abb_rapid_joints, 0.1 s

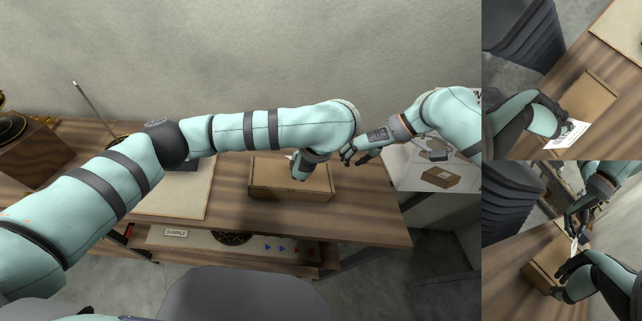R joints 42 63 -34 97 130 -91 -32, 448 -251 132, 0 0 -100, 0 100 0, 14, tips 12 26 104, 18 52 105, 4 53 105. L joints 76 6 -62 88 104 -128 -47, 425 -96 150, 74 0 -67, 67 -1 74, 0, tips 14 -33 104, 19 -40 105, 5 -41 105. Torso joints 306. Base. Head 6 50. Camera 103 6 576, 59 7 -81, 10 -99 -1
T_ROB_R: MoveAbsJ [42.0,63.2,-33.7,97.0,130.2,-90.8,-31.7], vmax, fine, tool0;
T_ROB_R: g_MoveTo 13.6;
T_ROB_R: Set_thumb [12.3,26.3,104.3];
T_ROB_R: Set_index [18.0,52.3,105.0];
T_ROB_R: Set_middle [3.6,52.5,105.3];
T_ROB_L: MoveAbsJ [76.4,6.3,-61.9,88.0,103.6,-128.1,-46.7], vmax, fine, tool0;
T_ROB_L: g_MoveTo 0.0;
T_ROB_L: Set_thumb [14.3,-32.6,104.2];
T_ROB_L: Set_index [19.3,-40.3,104.8];
T_ROB_L: Set_middle [4.6,-40.8,105.2];
Set_torso [305.6];
Set_base [0.0,0.0,0.0];
Set_head [6.0,50.0];

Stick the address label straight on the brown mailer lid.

T_ROB_R: g_MoveTo 13.9;
T_ROB_R: Set_thumb [12.4,25.9,104.4];
T_ROB_R: Set_index [18.0,52.5,105.1];
T_ROB_R: Set_middle [3.6,52.2,105.1];
T_ROB_L: MoveAbsJ [75.7,6.4,-61.6,88.5,102.8,-127.7,-47.6], vmax, fine, tool0;
T_ROB_L: Set_thumb [19.5,-50.4,96.6];
T_ROB_L: Set_index [16.0,-28.8,99.1];
T_ROB_L: Set_middle [4.3,-35.1,102.1];
Set_base [-0.1,-0.1,0.0];
